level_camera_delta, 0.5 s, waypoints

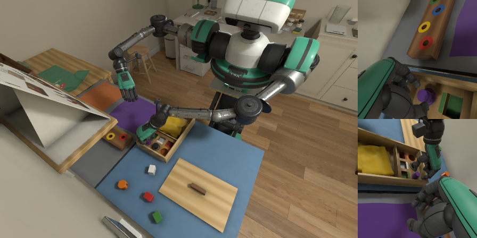R -258 585 647, -1 100 1, 41 1 -91, 21, tips 15 29 125, 21 65 126, 4 65 125, -13 65 122, -28 67 110. L -184 699 446, -1 100 -1, 97 1 22, 18, tips 15 -24 124, 15 -70 126, 7 -44 72, -10 -41 64, -22 -40 58. Base. Camera 1534, -2 77 64, 100 3 0

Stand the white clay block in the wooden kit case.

R500500500500500500499t500499500i500500500m500500500r500499500l500500500 L500468501t500499500i500500500m500500502r500501503l500500501 B500500500
